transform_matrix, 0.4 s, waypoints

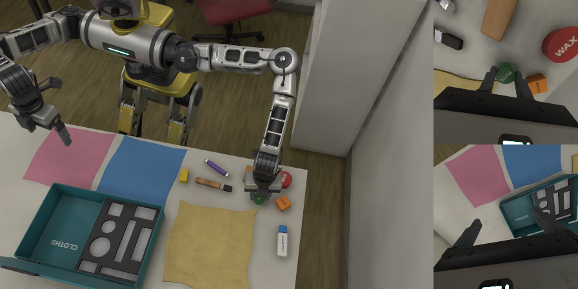R 458 -16 310, 0 0 -100, 0 100 0, 110. L 268 557 28, 0 0 -100, -35 94 0, 38. Base. Camera 833 647 1132, -52 -22 -82, -39 92 0
right matrix: -1.000 0.000 0.000 0.458 0.000 1.000 0.000 -0.016 0.000 0.000 -1.000 0.310; gripper: 0.110
left matrix: -0.936 -0.352 -0.004 0.268 -0.352 0.936 0.001 0.557 0.003 0.002 -1.000 0.028; gripper: 0.038
base: 0.000 0.000 0.000

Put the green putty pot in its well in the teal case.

right matrix: -1.000 0.000 0.000 0.458 0.000 1.000 0.000 -0.016 0.000 0.000 -1.000 0.309
left matrix: -0.936 -0.352 0.005 0.271 -0.352 0.936 -0.001 0.548 -0.004 -0.003 -1.000 0.068; gripper: 0.034
